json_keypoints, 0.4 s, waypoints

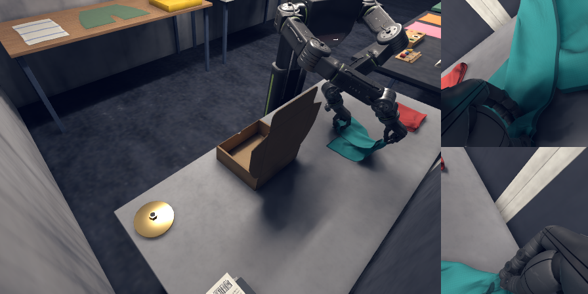R 647 1 124, 0 0 -100, 60 80 0, 0, tips 13 32 105, 20 37 104, 7 41 107, -9 36 47, -18 35 43. L 418 -16 12, 0 0 -100, -63 -78 0, 19, tips 13 -25 103, 19 -56 104, 5 -55 104, -8 -35 51, -18 -33 47. Base. Camera 1104 -864 796, -66 22 -71, 31 95 1
{"right": {"points": [647.2, 0.7, 243.6, 641.3, -6.8, 123.5, 653.4, 9.1, 123.6], "thumb": [13.3, 31.6, 104.8], "index": [20.0, 36.6, 103.6], "middle": [6.9, 40.6, 106.8], "ring": [-8.5, 35.8, 46.6], "little": [-18.3, 35.4, 42.6]}, "left": {"points": [417.8, -15.9, 132.2, 405.8, -30.7, 12.1, 430.2, -0.5, 12.2], "thumb": [13.1, -24.5, 102.9], "index": [19.5, -56.4, 104.4], "middle": [5.5, -55.3, 104.1], "ring": [-8.1, -34.5, 51.1], "little": [-18.0, -33.4, 46.5]}, "base": [0.0, 0.0, 0.000]}

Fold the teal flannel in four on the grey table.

{"right": {"points": [647.3, 2.0, 243.2, 641.1, -6.5, 123.2, 653.5, 9.9, 123.2], "thumb": [14.3, 48.4, 98.4], "index": [17.2, 31.3, 101.5], "middle": [3.9, 31.0, 101.5], "ring": [-8.5, 35.7, 46.7], "little": [-18.0, 35.4, 42.6]}, "left": {"points": [417.8, -16.3, 131.7, 411.9, -22.8, 11.6, 425.0, -6.7, 11.9], "thumb": [13.6, -34.9, 100.8], "index": [19.0, -47.3, 103.5], "middle": [4.5, -48.7, 102.6], "ring": [-8.2, -34.7, 48.2], "little": [-18.1, -34.7, 43.7]}, "base": [-0.3, 0.4, 0.000]}
